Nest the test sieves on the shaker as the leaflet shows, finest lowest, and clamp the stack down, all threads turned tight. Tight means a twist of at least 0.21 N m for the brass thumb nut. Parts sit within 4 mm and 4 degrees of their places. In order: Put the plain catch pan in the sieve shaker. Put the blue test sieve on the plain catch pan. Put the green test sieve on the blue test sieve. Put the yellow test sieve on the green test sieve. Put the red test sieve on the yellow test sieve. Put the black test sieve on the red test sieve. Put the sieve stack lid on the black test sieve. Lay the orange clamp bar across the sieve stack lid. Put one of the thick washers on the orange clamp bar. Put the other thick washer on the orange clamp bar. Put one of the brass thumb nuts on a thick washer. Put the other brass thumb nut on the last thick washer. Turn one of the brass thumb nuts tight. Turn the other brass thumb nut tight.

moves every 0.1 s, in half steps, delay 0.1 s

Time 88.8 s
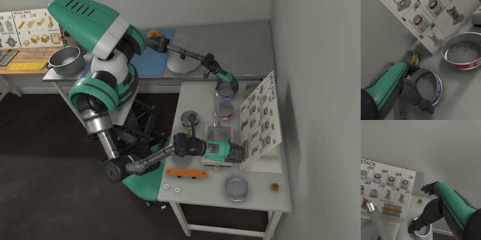C549 R509709383532587537593479468096t515488623i521606624m504606625r487607622l472604602e397715375 L524766523500600500408500538096t515513623i521393624m504395625r487399622l472402606e434711584

Ri500501500
Rt500496499i500506498m500503499r500501500
Rt499488494i500514492m500510494r500506497l500503498
Rt499481489i500520487m500516490r500511494l500507495
Rt500481486i500518486m500517487r500519487l498515488
Rt501487488i500510490m500511491r500514489l498516486
Rt503493493i500505494m500509492
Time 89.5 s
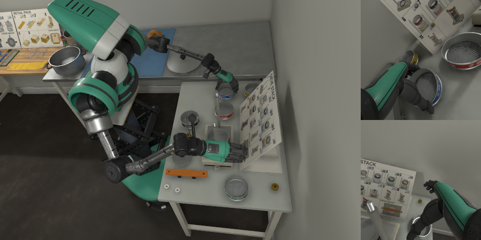C549 R509709383532587537593479468096t514468611i521626611m504624614r487622613l471614595e397715375 L524766523500600500408500538096t515513623i521393624m504395625r487399622l472402606e434711584

Rt500497497r500507494
Ri500502499l499504495
R502504499498498501500t499503503i500497503m500496504r500496504l502496505 L498498501
R504522493493496504500t500510508i500491508m500489509r500492507 L498480501
R507544486488494509500t500509508i500496503m500498502r500495504l501498502 L498458499
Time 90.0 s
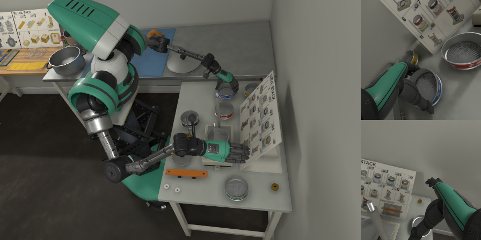C549 R509709382532588536593479469096t515465608i521628608m504628610r487627608l471620589e398715375 L523766523500600500408500538096t515513623i521393624m503395625r487399622l472402606e434711584

R511570478481490513500t500506503i500497501m500500499r500497502l500499500 L491436490
R513590472476486517500t500498499i500498502m500497502r500496503l500498501 L473434478
R516602469470484519500t500499500m500496504 L450444460
R516604467470484519500t500500501m500496504 L430458440500498500500
R516602469470486519500t500502502i500496504m500497503 L424470425
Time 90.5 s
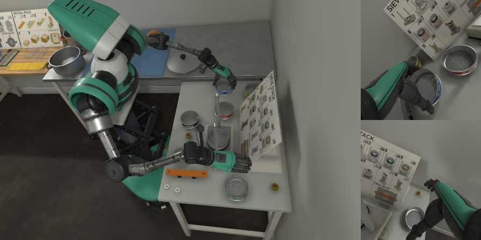C549 R512730376515597521598488483096t515471613i521622614m504621616r487620614l473613596e401713375 L517752518501600500407501538096t515513623i521393624m503395625r487399622l472402606e433708587

R515594471473486516500t500503502i500496503m500497502 L429474416
R513580478476488513500t500503501i500497502m500498501 L439478405501498502500
R509562481480492510500t500501500 L447478398
R505540488488494508500t500502500 L455478396t499469505i499518505m501511501
R504524493493496504500 L457478396
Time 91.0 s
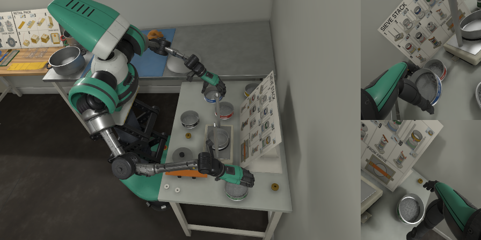C549 R514751369501600502600499494096t515475615i521618617m504618618r487619614l473613596e407713378 L500746496501600500407501536096t515513623i521393624m503395625r487399622l472402606e437717575

R501510498496498501500 L457478396498498501500
R499506498 L457478396
L457478396e533520408
Rt500499500 L457478396e532512404
L457478396e529508401
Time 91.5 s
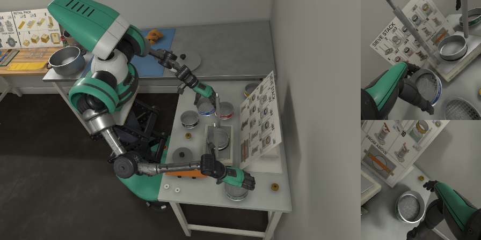C549 R515753368500600500600500496096t515476616i521618617m504619618r487619614l473613596e407713378 L489741470501600500406501535096t515514622i522393624m504395625r487399622l472402606e444724553

L457478396500498500500e522504397
L463480394
L477482394
L506490401
L537496413
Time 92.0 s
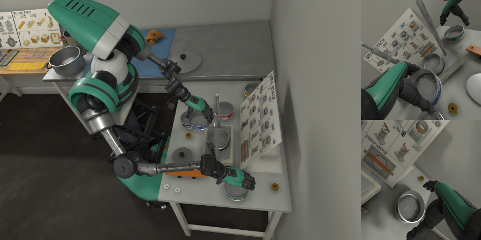C549 R515753368500600500600500496096t515476616i521618617m504619618r487619614l473613596e407713378 L481736444501600500406501534096t515514622i522393624m504395625r487399622l472402606e448723527

L566504437
L580510458498498501500
L578512475
L564510485
L544506492t501469505i498518504
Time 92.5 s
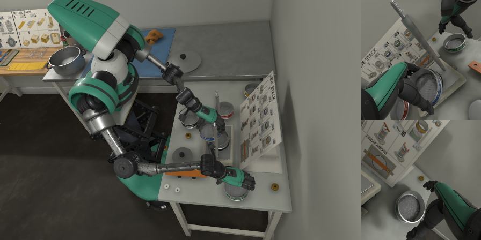C549 R515753368500600500600500496096t515476616i521618617m504619618r487619614l473613596e407713378 L497738430500600500406500533096t515514622i522393624m504395625r487399622l472402606e452716516

L526502497
L514500498
hold
hold
hold
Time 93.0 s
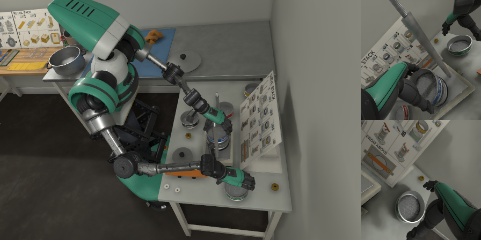C549 R515753368500600500600500496096t515476616i521618617m504619618r487619614l473613596e407713378 L502739429500600500406500533096t516513623i521394624m504395625r487399622l472402606e453715515

hold
L501500502
L501504502e505496505
L502508501t499470505m502511501
L502508501
L501510502
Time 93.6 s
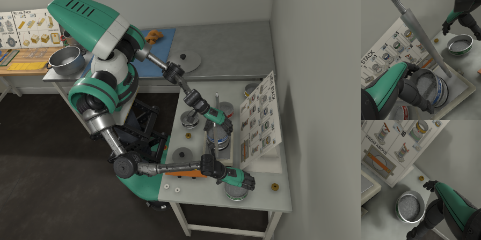C549 R515753368500600500600500496096t515476616i521618617m504619618r487619614l473613596e407713378 L502741429500600499406500533096t515514623i521394624m504395625r487399622l472402606e453715516

L501510502
L500510500
L500508500
L500508500
L500508500
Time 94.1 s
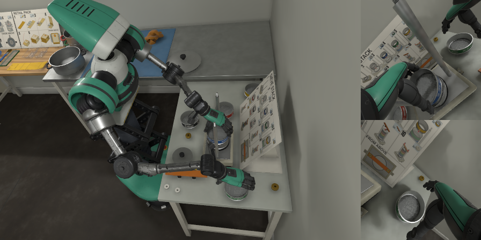C549 R515753368500600500600500496096t515476616i521618617m504619618r487619614l472614595e407713378 L502743429500600499406500533096t515514623i521394624m504395625r487399622l472402606e453716516

L500508500
L502508499
L502506499
L500504500
hold
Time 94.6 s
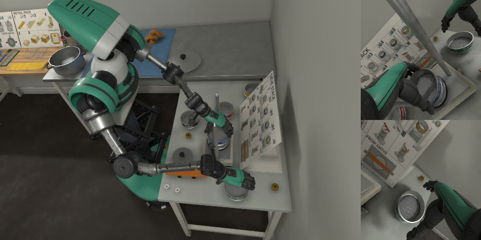C549 R515753368500600500600500496096t515476616i521618617m504619618r487619614l472614595e407713378 L503745429500600499406500533096t515514622i521394624m504395625r487400622l472402606e452716516

hold
R507514504 Lt499481504i499511503m500507501r501502500
R513530509 L501500502t500496501i500502501m500502500r500501500
R513542509 Lt500501500i500499500m500499500r500499500l500499500
R507542504500502500500t500501501i500496502m500497502r500496502l500497502 L500498500t500501499i500499499m500498500r500498500l500499499
R501538502t500505503i500494504m500495503r500494504l500496503 L500496500t500501499i500497498m500498500r500497500l500498499
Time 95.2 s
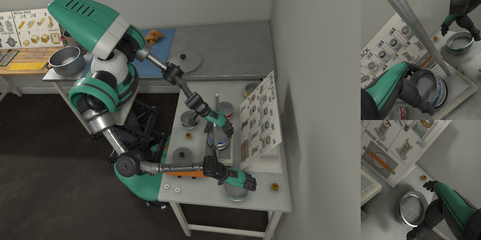C549 R517760369500600500600500496096t515476616i521617617m504618618r487619615l472613596e409714381 L503745429500600499406501533096t515516622i521392623m504394625r488398622l472402606e452716516

R498532501m500495503 L500494500t500502499i500495497m500497499r500497500l500497499
R498518501m500496502r500497502 L498492501t500507496i500491495m500492495r500491497l499490494
Rt500502501 L498486501t500509494i500487491m500489493r500489495l500487491
Ri500499500m500501500 L498470501t499506496i500489493r500490495l500488492
R500498500t500503501i500496501m500499500 L500454500r500491495l500491493
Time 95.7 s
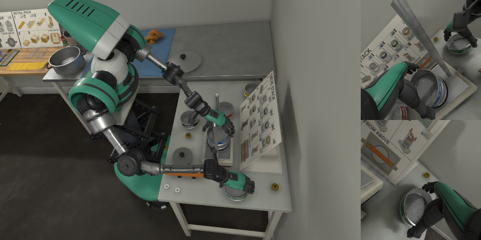C549 R517765369500600500600500495096t515481619i521612621m504613621r488613618l473607600e409715382 L503742429500600500406500533096t515524616i521382617m504383619r487387617l472389598e453716516

Rt500501501i500500499m500500501l499502499 L500452500i500501500
Ri500501500 L500464500
Rt500499500l499502498 L500482500
L500492500t501500500l499497497
R500500500l499502499
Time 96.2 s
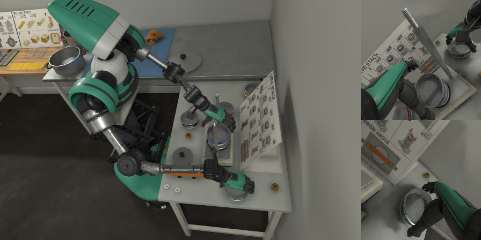C549 R517765369500600500600500495096t515482620i521612621m504613622r488613618l473608600e409715382 L503735429500600500406500533096t515524616i521382617m504382618r487381614l473388596e454713515

Rl499502499
hold
Rt500506503i500493503m500493503r500494503l500492505
Rt500511504i500488504m500488503r500488503l501488507
Rt500511504i500488504m500487502r500488503
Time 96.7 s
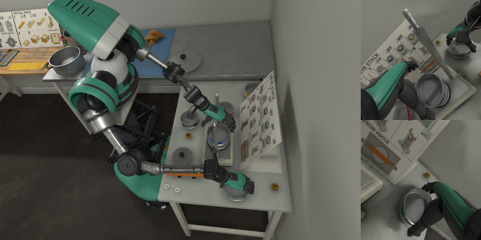C549 R517765369500600500600500495096t515486622i521607623m504607625r488608620l472602603e409715382 L503735429500600500406500533096t515524616i521382617m504382618r487381614l472387596e454713515

Rt500499500i500502500m500501500r500496501l500499500
Rt500509502i500499500m500501500l500503498
Rt500520504i500493502m500499501
Rt500527504i499487503m500494501
Rt500524503i499486503m500492501
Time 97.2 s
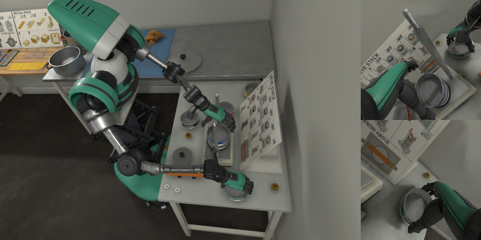C549 R517765369500600500600500495096t515489623i521608623m504607625r487604621l472602603e409715382 L503735429500600500406500533096t515524616i521382617m504382618r487381614l472387596e454713515

Rt500528505i499480506m500485501r500494500l500497502
Ri499479506r500495501l500496502
Rm501486501r500495501
Rt500531505i499481505m501489501l500498501
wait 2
R498484501 L479500508
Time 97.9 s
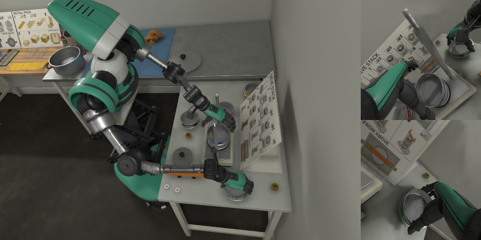C549 R517764369500600500600500495096t515486622i521606624m504604625r487601622l472598606e409715382 L503735429500600500406500533096t515524616i521382617m504382618r487381614l472387596e454713515

R496464501 L457500516
R491440505 L426502526
R476430513 L406504536e479534539
R450434528 L400506550
R424448541 L407510563502498501500
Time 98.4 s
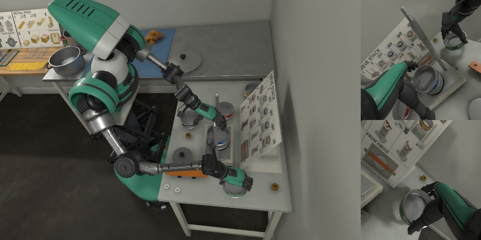C549 R514753371500600500600500495096t515486622i522606624m504604625r487601622l472598606e404714377 L487735435501600499406501533096t515524616i521382617m504382618r487381614l472387596e450721523

R408460550 L442516582502496501500
R404464551 L481520598502494501500
R405464553 L524524605501494502500
R405466555i498483504m501491500r501498500 L549524603501492502500e490498594
R407466561 L562522597501492502500e493488589
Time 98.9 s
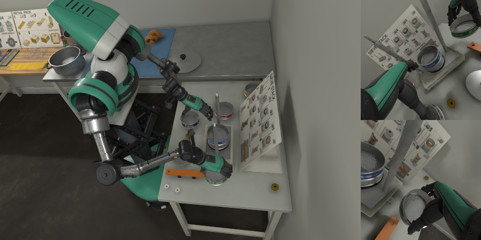C549 R492743383501600499600499495096t515486622i522605624m504604625r487600622l472598606e383714371 L481739457501600499404501529096t515524616i521383617m504382618r487381614l472387596e445726544

R415466567 L564522597502492499500
R431466581 L564520597502492499500
R449468593 L564522597500492500500
R471470605501500504500 L569520593500492500500
R490474608 L574520588500492500500
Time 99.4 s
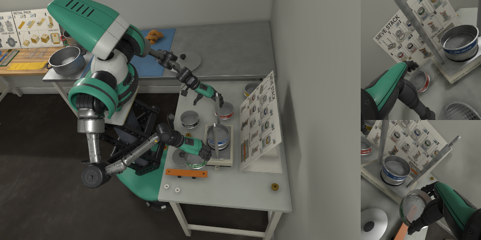C549 R474735403501600500600499495096t515486622i521605624m504604625r487600622l472598606e378714371 L497745481500600500403500523096t515524616i521383617m504382618r487381614l472387596e441722563

R505476611 L582518579500492500500
R519478609 L588518571500492500500
R542480594i498485504r501498500 L596516563499492498500e518478512
R566484573 L600514556499492498500
R584490543 L606510548499492498500
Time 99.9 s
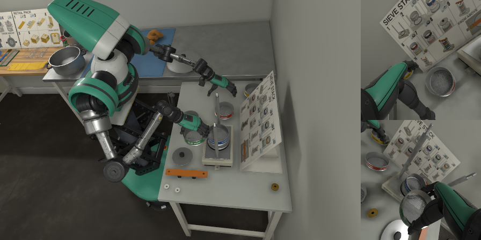C549 R480730428499600500600501494096t515486622i521605625m504604625r488600622l472598606e400721383 L519750499500600500401500516096t515524616i521383617m504382618r487381614l472387596e444717568

R592494517 L607510541500492500500
R584498498t501532506r500497501 L606510540501492498500
R568500492 L606510540501492498500
R547500491 L602510541501492498500
R529500492499500498500t500517501i500491501m500494501r500498500 L597508538499492498500
